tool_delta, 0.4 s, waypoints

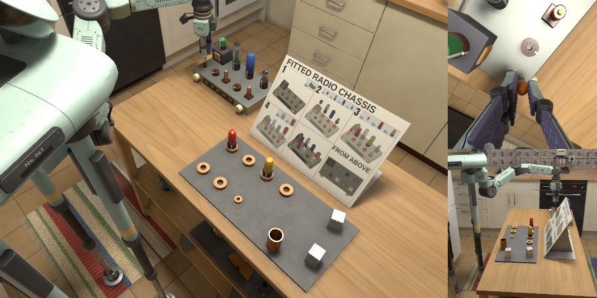R -74 770 1116, 0 100 -1, -20 -1 -98, 14. Base. Camera 908, 0 77 63, 100 0 0

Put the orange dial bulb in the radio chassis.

R491477524501500482498 B500500500
